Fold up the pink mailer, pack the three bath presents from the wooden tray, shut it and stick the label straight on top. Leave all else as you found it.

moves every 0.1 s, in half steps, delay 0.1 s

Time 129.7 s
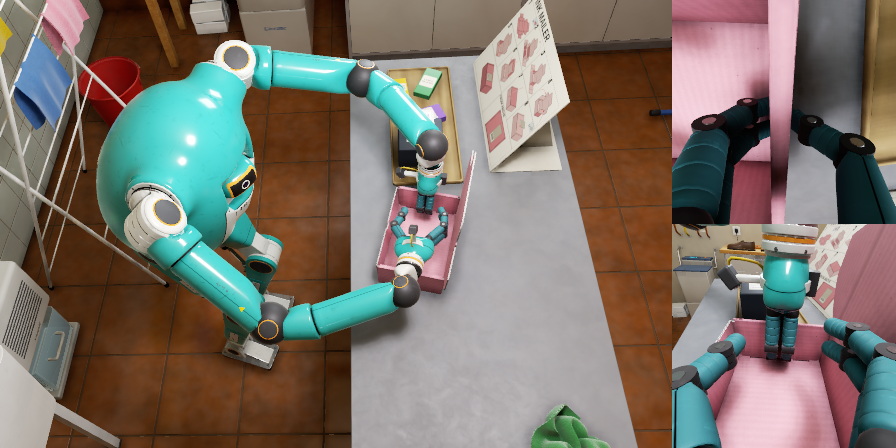C557 R530818457527517595596488475071t500455646i512544647m488544647e441815391 L535840482500600500527500596004t500509643i512488646m488489645e497788546

R506504532 Lt500492496i500506498m500505498
R511506548 Lt500494498i500504499m500503499
R512508550 L500500500t500496498i500503499m500502499
R510508550 Lt500498499i500502499m500501500
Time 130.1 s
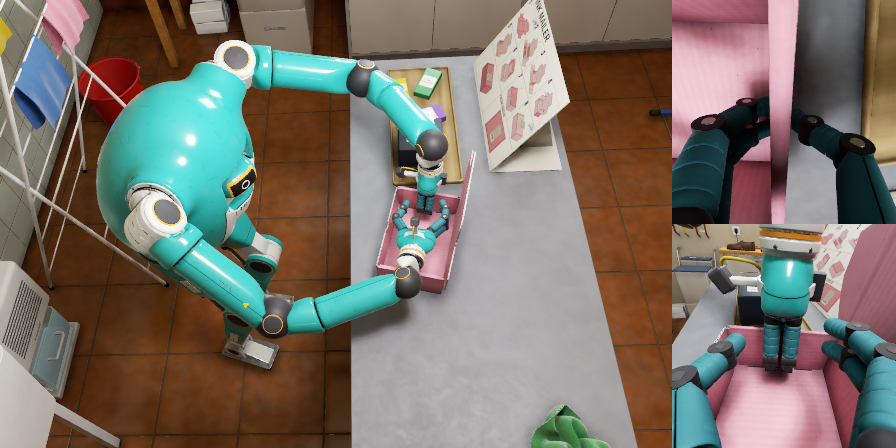C557 R532820466526517595596487476071t500455646i512544647m488544647e443815396 L535840482500600500527500596005t500510644i512487646m488488645e497788546

R510508544 Lt500498499i500501499m500501500
R509504537 Lt500499500i500501500m500500501
R508502533 Lm500501500
R507504531 Lm500501500
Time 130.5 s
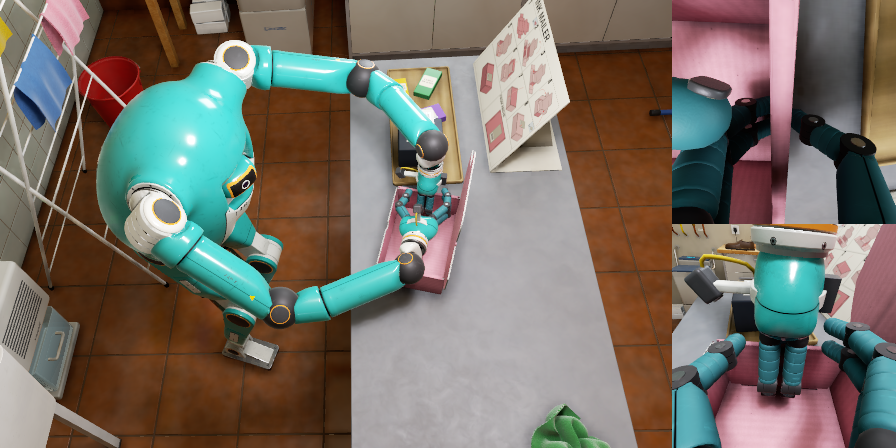C557 R534821474526517595596487476071t500455646i512544647m488544647e446816401 L535840482500600500527500596007t500511644i512486646m488487646e497788546

R507504529
R507508522
R503512511
R500516502 L500502500
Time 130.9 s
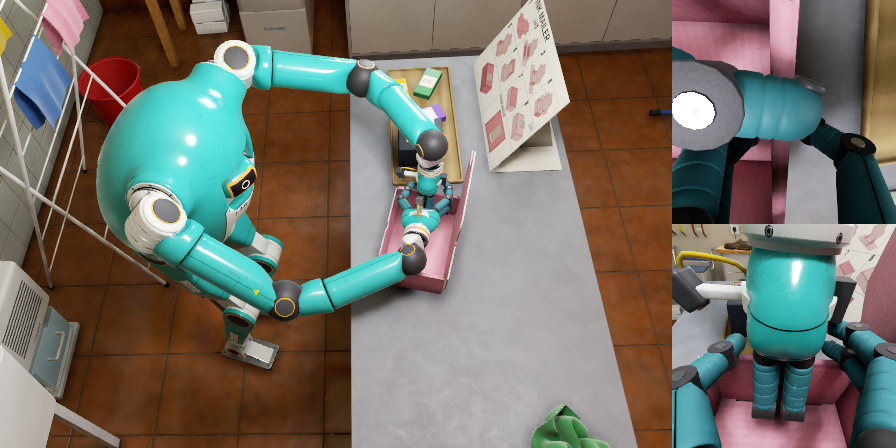C557 R535823479526518595596487476071t500455646i512544647m488544647e448816405 L535840482500600500527500596007t500511644i512486647m488487646e497788546

R498516500
R500518500
R500518500 L500500500
R500520498
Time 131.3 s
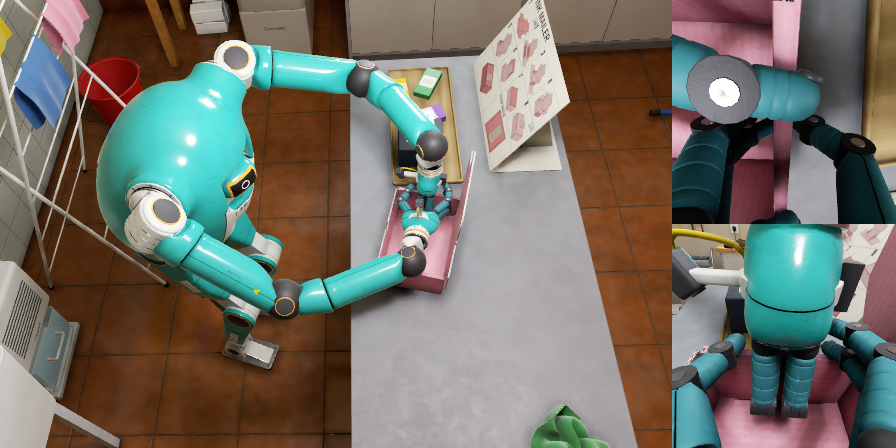C557 R535825479526517595596488475071t500455646i512544647m488544647e447817406 L535840482500600500527500596007t500511644i512486647m488487646e497789546

R500526498
R500528498t500499500 L500502500
hold
hold
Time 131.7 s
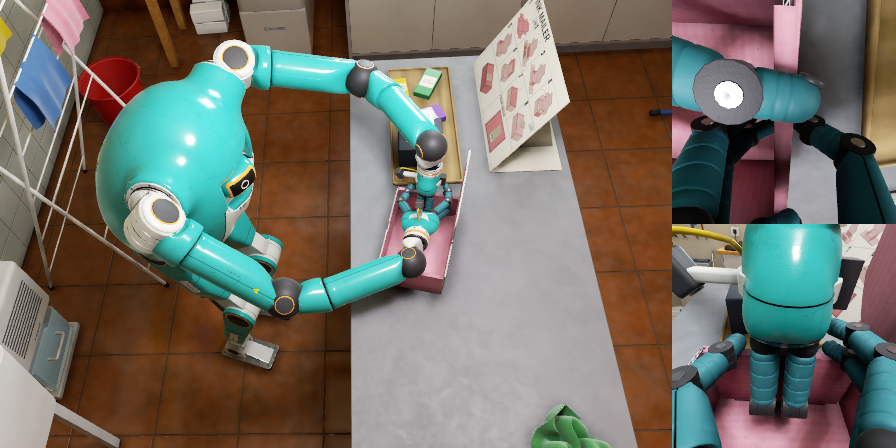C557 R535825479526516595596488475071t500456645i512544647m488544647e447817406 L534840482500600500527500596007t500511644i512487647m488487646e497789546

Rt500498500 L502502500
R501518496
R501504496e500494490 L502500499
R500490498t500497500e503490486 L504498499
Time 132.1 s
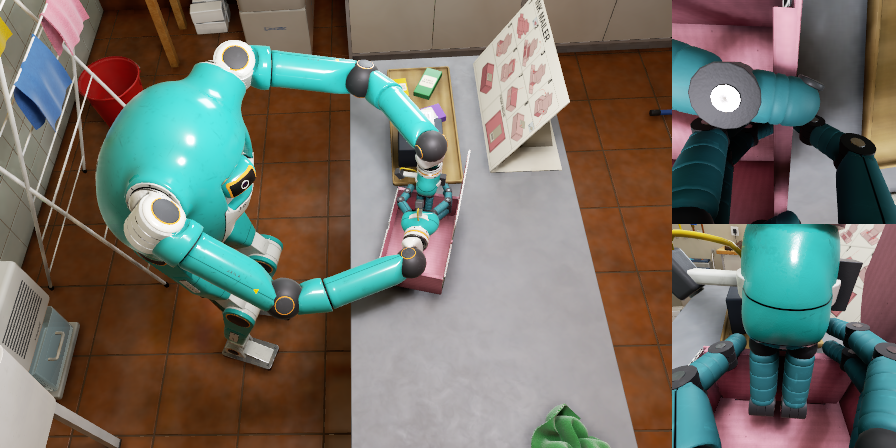C557 R535825479526517595596488476071t500456645i512544647m488544647e447816405 L534841482500600500527500596007t500511644i512487647m488487646e497789546

R500476498e503488486 L502496500
R497472489 L502494500
R493480471t500501500 L500496500
R489492460
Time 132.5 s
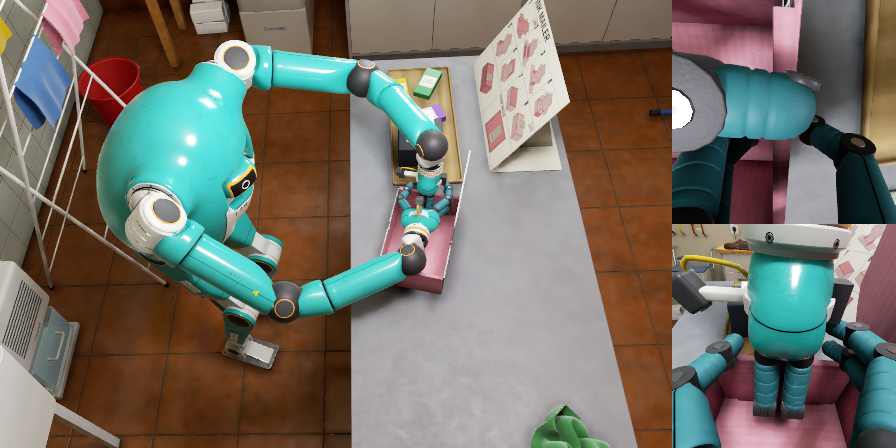C557 R534821476527518595596487475073t500454645i512544647m488544647e447815402 L535840482500600500527500596007t500511644i512487647m488487646e497788546

R488496456
R489494454
R488492450 L500500500
R487488445500498500500
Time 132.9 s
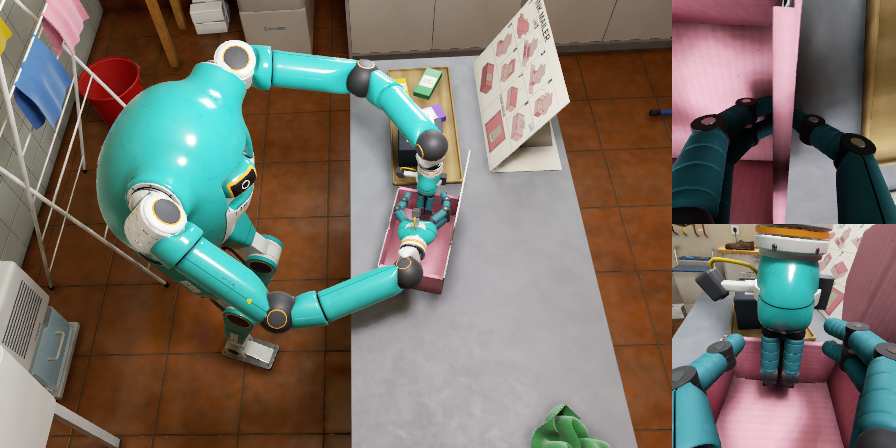C557 R532819466527518595596487475072t500455645i512544647m488544647e443815395 L535840482500600500527500596007t500511644i512487647m488487646e497788546

R485488445
R488488458
R495494478
hold
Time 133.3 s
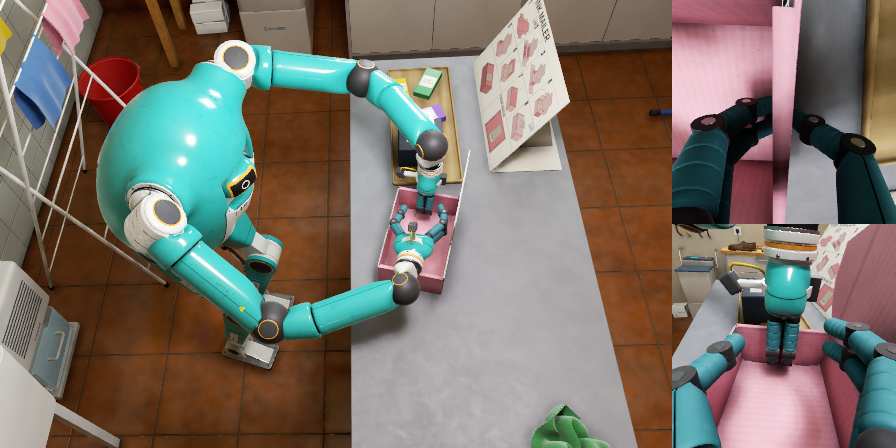C557 R529817457526518595596487476072t500455645i512544647m488544647e441814390 L535840482500600500527500596007t500511644i512487647m488487646e497788546

hold
hold
R487492485484498480500t500508500i500492500m500492500 Lt500499500i500501500
R477482468469496459500t500512500i500488500m500488500e477480451 Lt500499500i500500501m500500501
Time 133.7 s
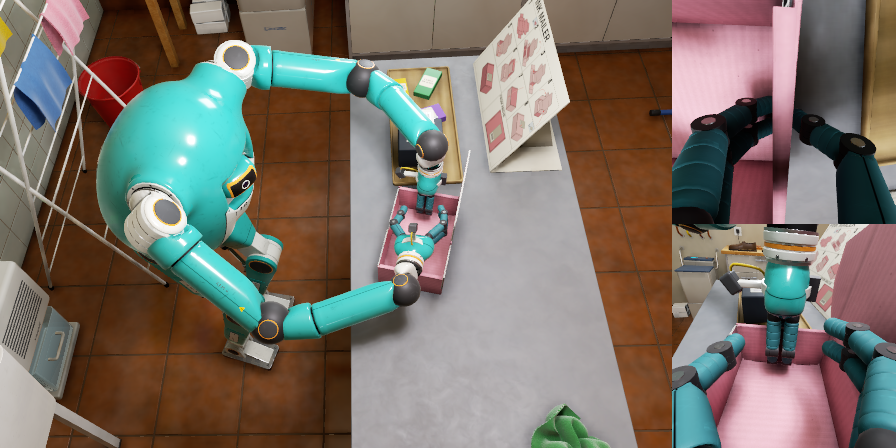C557 R529816457526520594596481477069t500456646i512542647m488543647e440814389 L535840482500600500527500596007t500511644i512486647m488487646e497788546

R474476456463494450500t500512500i500488500m500488500e477472445 Lt500502500i500498500m500498500
R477478459463490452500t500512500i500488500m500488500 L500498500t500503500i500497500m500497500
R483480461462488454500t500512500i500488500m500488500 L500484500t500504499i500496499m500496499
R485480461462486454500t500502500i500499500m500499500 L500466500t500509501i500492500m500492500
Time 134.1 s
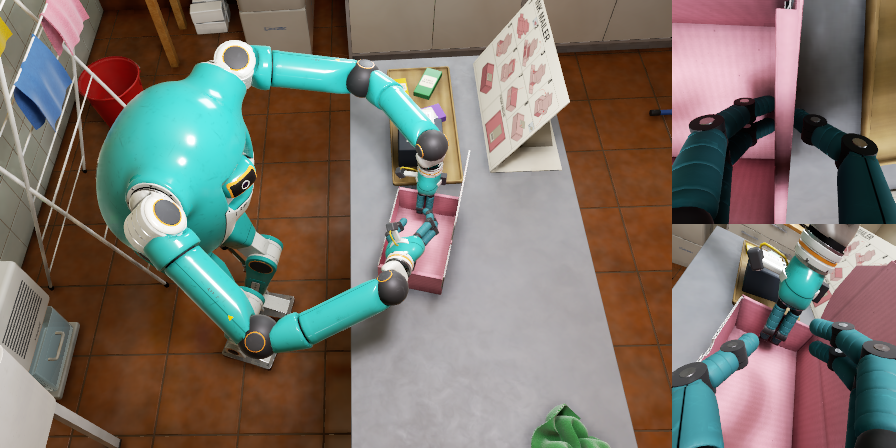C557 R524812447531536588583444494038t500472646i512527647m488528647e435808379 L535839482500600500527500596013t500514644i512484647m488484646e497788546

R487480462462482454500t500504499i500497499m500496499 L500442500t500517501i500485500m500485500
R489480462464480454500t500504500i500496500m500496500 L499426504500498500500t500524501i500478500m500478500
R493480463464480456500t500503500i500497500m500497500 L502424527500490500500t500521501i500481500m500481500e506452524
R492482465463478458500t500503500i500497500m500498500 L503436554502478500500t500513500e503448548
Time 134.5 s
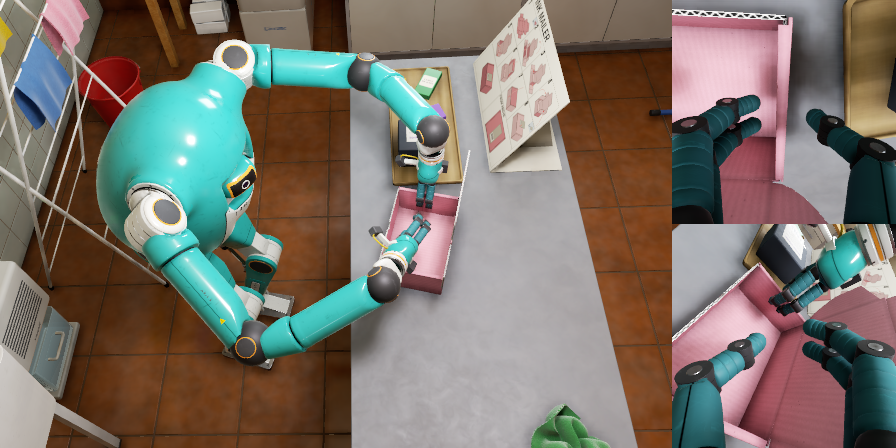C557 R521808439533549580559422523030t500476645i512524647m488524647e433802374 L535824484500600500524500597055t500537646i512464647m488464647e498780548

R492482465461474457500t500502500i500497500m500497500 L505450581502468500500e497452571
R494484466463472460500t500503499m500497499 L506466598502462500500e489462586
R494484466462472462500t500501500m500498500 L508480609502458499500e482476590
R496484466462470462500t500503499i500498499m500498499 L508484609502458499500m500499500e477486585
